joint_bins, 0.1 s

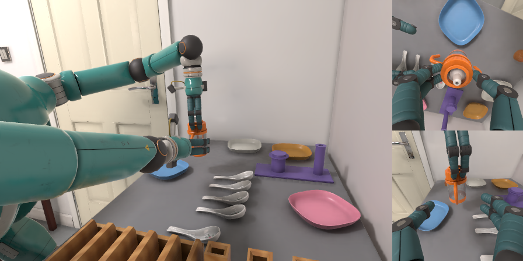R joints 106 66 -90 110 60 5 115, 558 35 144, 32 91 -26, 94 -33 1, 88, tips 0 -53 146, 12 51 146, -12 52 147. L joints 117 55 -66 80 95 -100 -42, 590 144 179, 2 -1 -100, 9 100 -1, 52, tips 0 35 145, 12 -35 146, -12 -35 146. Torso joints 363. Base. Camera 566 -596 368, 3 96 -28, 100 -4 -5

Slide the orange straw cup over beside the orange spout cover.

128 128 128 128 128 128 128 178 128 128 128 128 128 128 128 128 128 128 128 128 128 128 128 128 76 128 128 128 128 128 128 128 128 128 128 128 125 131
